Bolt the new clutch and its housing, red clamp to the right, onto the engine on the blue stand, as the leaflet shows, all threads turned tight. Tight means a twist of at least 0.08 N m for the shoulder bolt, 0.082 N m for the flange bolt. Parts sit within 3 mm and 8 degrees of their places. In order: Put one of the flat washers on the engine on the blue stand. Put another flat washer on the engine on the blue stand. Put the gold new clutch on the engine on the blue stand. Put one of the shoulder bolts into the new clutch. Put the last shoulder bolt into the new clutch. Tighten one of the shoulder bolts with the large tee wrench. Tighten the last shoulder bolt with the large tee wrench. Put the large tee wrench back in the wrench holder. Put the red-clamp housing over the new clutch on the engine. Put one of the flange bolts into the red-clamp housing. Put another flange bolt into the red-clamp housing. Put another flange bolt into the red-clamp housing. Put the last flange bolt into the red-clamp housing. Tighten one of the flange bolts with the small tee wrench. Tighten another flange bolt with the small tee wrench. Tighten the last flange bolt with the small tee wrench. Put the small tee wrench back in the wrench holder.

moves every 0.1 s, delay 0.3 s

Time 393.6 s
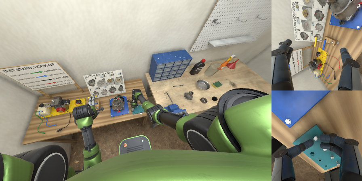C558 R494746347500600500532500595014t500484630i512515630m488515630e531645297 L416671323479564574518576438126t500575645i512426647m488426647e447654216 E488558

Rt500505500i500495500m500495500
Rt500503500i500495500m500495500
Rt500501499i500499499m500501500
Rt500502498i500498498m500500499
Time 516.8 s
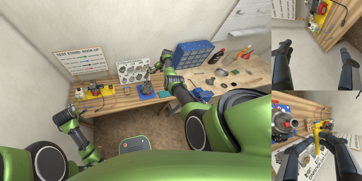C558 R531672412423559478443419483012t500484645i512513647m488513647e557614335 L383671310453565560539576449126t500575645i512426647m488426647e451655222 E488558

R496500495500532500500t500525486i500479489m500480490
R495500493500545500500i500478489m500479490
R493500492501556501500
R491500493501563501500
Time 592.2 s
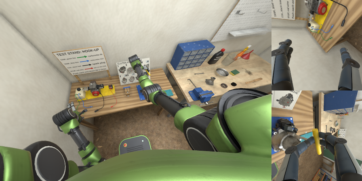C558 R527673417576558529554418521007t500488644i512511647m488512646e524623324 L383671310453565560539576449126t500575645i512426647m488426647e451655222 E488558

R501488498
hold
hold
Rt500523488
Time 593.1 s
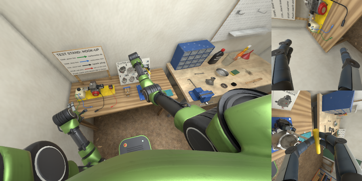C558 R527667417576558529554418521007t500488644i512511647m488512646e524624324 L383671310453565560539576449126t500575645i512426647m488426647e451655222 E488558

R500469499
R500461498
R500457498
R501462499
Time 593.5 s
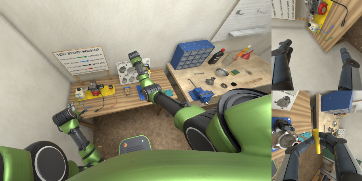C558 R527663417576558529554418521007t500488644i512511647m488512646e524624324 L383671310453565560539576449126t500575645i512426647m488426647e451655222 E488558

R501471499
R501483499
hold
hold
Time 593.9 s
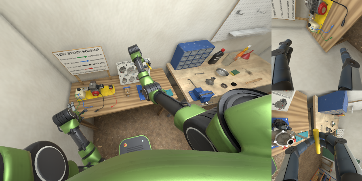C558 R527650417576558529554419521007t500488644i512511647m488512646e524622325 L383671310453565560539576449126t500575645i512426647m488426647e451655222 E488558

hold
hold
Ri500480490 B496502500
B484506500
B470511500
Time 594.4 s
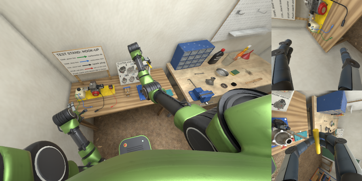C558 R527647417576558529554418521007t500488644i512511647m488512646e524621326 L383671310453565560539576449126t500575645i512426647m488426647e451655222 E488558

B462514500
B463514500
B473510500
B488504500
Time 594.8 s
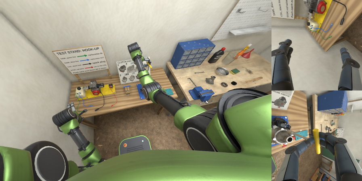C559 R527649415576558528554419521007t500488644i512511647m488512646e523621321 L383671308453565560539576448126t500575645i512426647m488426647e451654217 E488558

hold
hold
hold
hold
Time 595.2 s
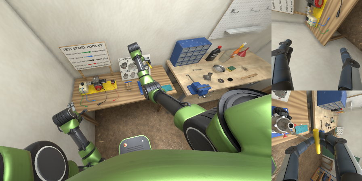C557 R527645420577557530554418520007t500488644i512511647m488512646e524621332 L384671313453564561540577450126t500575645i512426647m488426647e452655228 E488558

hold
hold
hold
hold
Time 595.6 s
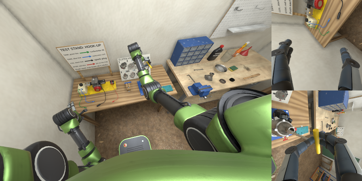C559 R527649416576558528554419521007t500488644i512511647m488512646e523620322 L383671309453565560539576448126t500575645i512426647m488426647e451654218 E488558

hold
hold
hold
hold
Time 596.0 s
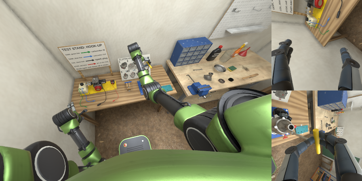C558 R527647418576558529554418520007t500488644i512511647m488512646e524621328 L383671311453564561539577449126t500575645i512426647m488426647e451655224 E488558

R501498494501498501500
R502500493502496502500
R503504492503492503500
R505507490504488504500
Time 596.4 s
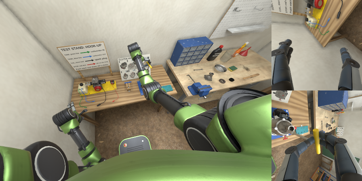C558 R527648417576558529554418521007t500488644i512511647m488512646e524621325 L383671310453565560539576449126t500575645i512426647m488426647e451655221 E488558

R506508488503484505500
R507508486502483504500
R507507484501482503500
R507508484501482503500
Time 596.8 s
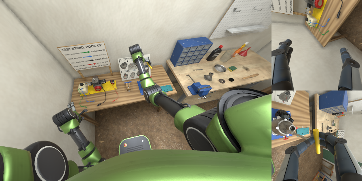C558 R527649416572559536555419523007t500488644i512511647m488512646e526626322 L383671310453565560539576449126t500575645i512426647m488426647e451655222 E488558

R506508485502482502500
R506509486502482501500
R506509486501482500500
R507509486500483500500
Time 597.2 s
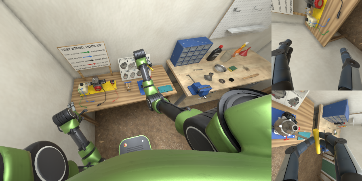C558 R529652411558562553552422534007t500488644i512511647m488512646e532638310 L383671310453565560539576449126t500575645i512426647m488426647e451655222 E488558

R507508485500483500500
R507508485501483499500
R506509485503483498500
R506509485505483498500
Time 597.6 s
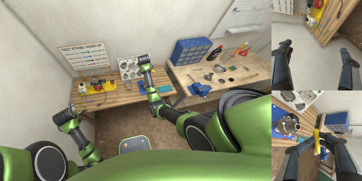C558 R531655407547561564546421542007t500488644i512511647m488512646e536643304 L383671310453565560539576449126t500575645i512426647m488426647e451655222 E488558

R506509485507483498500
R506509486508483498500t500522489i500479489m500475487
R506509486508484497500
R506509486509484496500
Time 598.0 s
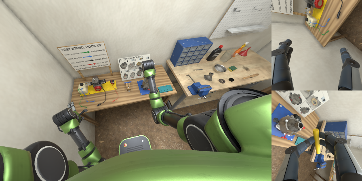C558 R532659402532558575534419548007t500488644i512511647m488512646e541649292 L383671310453565560539576449126t500575645i512426647m488426647e451655222 E488558

R507509486510485496500
R507510485510485495500
R506510485511486495500
R506510486511486495500
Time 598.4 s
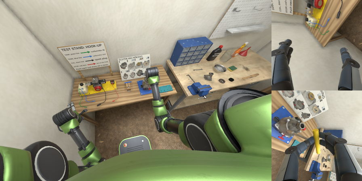C558 R534661399520551584523414546007t500488644i512511646m488512646e544652283 L383671310453565560539576449126t500575645i512426647m488426647e451655222 E488558

R506510486512487495500
R506509486513487494500
R506510486513489494500
R505511487512490494500
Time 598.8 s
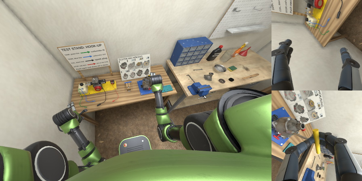C558 R536665395507539592511408538007t500488644i512511646m488512646e547655270 L383671310453565560539576449126t500575645i512426647m488426647e451655222 E488558

R504513491510493495500
R502515494507495497500
R501514498
R500512500
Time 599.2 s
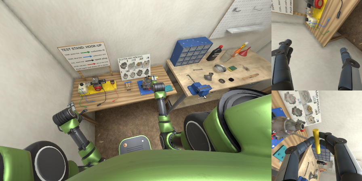C558 R537668391496525597500403525007t500488644i512511646m488512646e549656258 L383671310453565560539576449126t500575645i512426647m488426647e451655223 E488558

hold
hold
hold
hold
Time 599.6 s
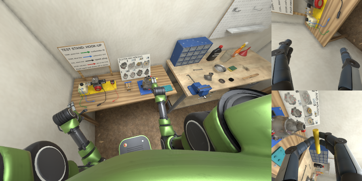C558 R538673390492520598496402520007t500488644i512511646m488512646e550656254 L383671311453565560539576449126t500575645i512426647m488426647e451655223 E488558

hold
hold
R500499498
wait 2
R500501500
R500503500500501500500
R500504501
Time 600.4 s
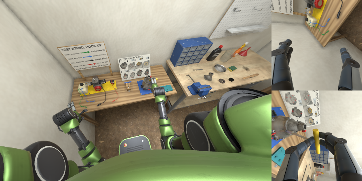C558 R537674390492520598496402520007t500488644i512511646m488512646e550656254 L383671310453565560539576449126t500575645i512426647m488426647e451655222 E488558

R500503500
hold
R500500500
R499499501
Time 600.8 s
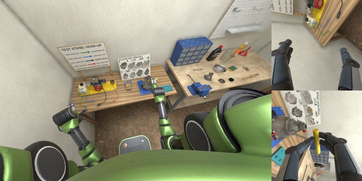C558 R537675390493520598497402520007t500488644i512511646m488512646e550656254 L383671310453565560539576449126t500575645i512426647m488426647e451655223 E488558

R499497503
R499497503
R499497503
R499498503
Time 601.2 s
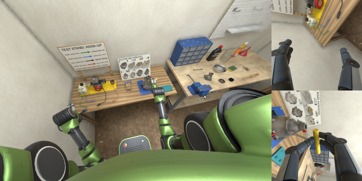C558 R537675391493520598497402520007t500488644i512511646m488512646e550656255 L383671311453565560539576449126t500575645i512426647m488426647e451655223 E488558

R500498502
R501498501501496498500
R502499500501495498500
R501499499501500500500
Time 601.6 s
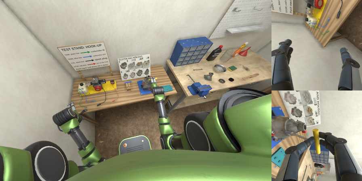C558 R537675392493520598497402520007t500488644i512511647m488512646e550656256 L383671310453565560539576449126t500575645i512426647m488426647e451655223 E488558

R498499500499507503500
R496496507494504501500
R495493515489498497500
R496492522485498496500
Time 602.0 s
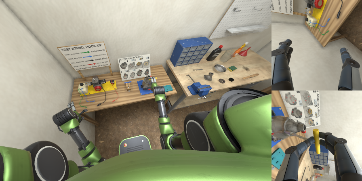C558 R537674393491520598495402519007t500488644i512511646m488512646e549656256 L383671310453565560539576449126t500575645i512426647m488426647e451655223 E488558

R496492525483502496500 L500500500
R495492525482503497500
R495493524482500496500
R495495521483499496500
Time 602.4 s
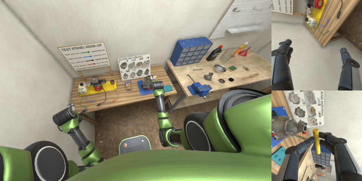C558 R536673398493532594493405532007t500488644i512511646m488512646e549656265 L383671311453565560539576449126t500575645i512426647m488426647e451655223 E488558

R495496518485499496500
R497497510489499497500
hold
R500499499
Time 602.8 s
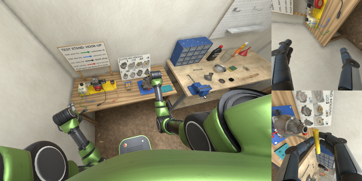C558 R534672406496551586490414551007t500488644i512511646m488512646e546652282 L383671310453565560539576449126t500575645i512426647m488426647e451655222 E488558

hold
hold
hold
hold
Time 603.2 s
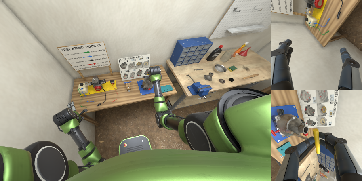C558 R533672408497558582487419557007t500488644i512511646m488512646e545650290 L383671310453565560539576449126t500575645i512426647m488426647e451655222 E488558

R499499500500510500500
R497500501500521500500
R496500502501533500500
R496500504501540500500
